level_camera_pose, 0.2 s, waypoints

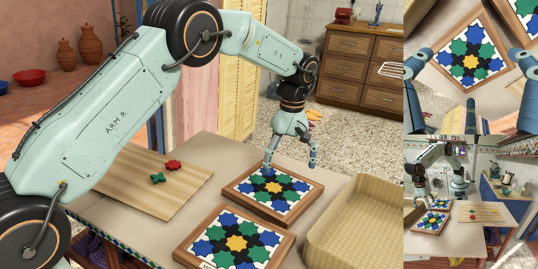R 222 486 757, 0 100 1, -94 0 33, 126, tips 0 -71 147, 61 35 147, -61 35 147. Base. Camera 641, 0 48 88, 100 0 0
R556622439500600501406500533126t500500500i500500500m500500500 B500500500

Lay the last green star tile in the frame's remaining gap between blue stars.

done
